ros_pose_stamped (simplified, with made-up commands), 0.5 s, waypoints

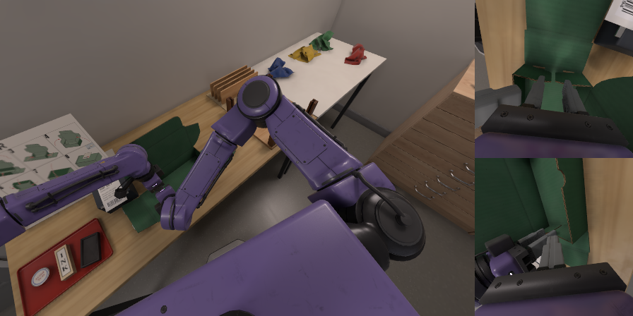R 418 97 107, 67 22 -71, -70 -15 -70, 0. L 474 122 76, 1 0 -100, 95 30 1, 37. Base. Camera 110 -31 695, 48 -24 -84, -45 -89 0
right_pose: {position: {x: 0.4180, y: 0.0968, z: 0.1069}, orientation: {x: -0.728, y: 0.571, z: -0.213, w: 0.315}}
right_gripper: {position: 0.0000}
left_pose: {position: {x: 0.4743, y: 0.1225, z: 0.0756}, orientation: {x: 0.591, y: 0.806, z: 0.002, w: 0.002}}
left_gripper: {position: 0.0368}
base: {forward: 0.0000, left: 0.0000, turn_left: 0.000}

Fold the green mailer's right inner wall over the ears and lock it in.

right_pose: {position: {x: 0.4484, y: -0.0171, z: 0.1210}, orientation: {x: -0.528, y: 0.779, z: -0.092, w: 0.326}}
right_gripper: {position: 0.0001}
left_pose: {position: {x: 0.4744, y: 0.1230, z: 0.0698}, orientation: {x: 0.591, y: 0.807, z: 0.001, w: 0.001}}
left_gripper: {position: 0.0372}
